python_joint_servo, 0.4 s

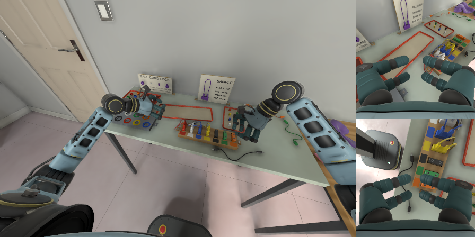R joints 57 39 -42 95 85 -104 34, 486 -152 111, -8 37 -93, 97 22 0, 13, tips 19 -15 109, 19 15 109, -19 14 109, -19 -15 109. L joints 16 44 -7 117 71 -59 72, 548 187 143, 63 -62 -47, -70 -71 -1, 21, tips 19 19 109, 19 -19 109, -19 -19 109, -19 19 109. Torso joints 589. Base. Camera 130 20 513, 69 16 -71, 22 -97 0
right.servo_j([1.003, 0.676, -0.739, 1.655, 1.483, -1.818, 0.587])
right.gripper.move(0.013)
right.move_thumb(0.019, -0.015, 0.109)
right.move_index(0.019, 0.015, 0.109)
right.move_middle(-0.019, 0.014, 0.109)
right.move_ring(-0.019, -0.015, 0.109)
left.servo_j([0.280, 0.776, -0.125, 2.039, 1.242, -1.029, 1.252])
left.gripper.move(0.021)
left.move_thumb(0.019, 0.019, 0.109)
left.move_index(0.019, -0.019, 0.109)
left.move_middle(-0.019, -0.019, 0.109)
left.move_ring(-0.019, 0.019, 0.109)
torso.move(0.589)
base.move(0.000, 0.000, 0.000)

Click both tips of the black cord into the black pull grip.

right.servo_j([1.008, 0.668, -0.742, 1.653, 1.480, -1.819, 0.594])
right.move_middle(-0.019, 0.015, 0.109)
right.move_ring(-0.019, -0.016, 0.109)
left.servo_j([0.274, 0.778, -0.118, 2.035, 1.250, -1.027, 1.244])
base.move(-0.005, -0.085, 0.000)
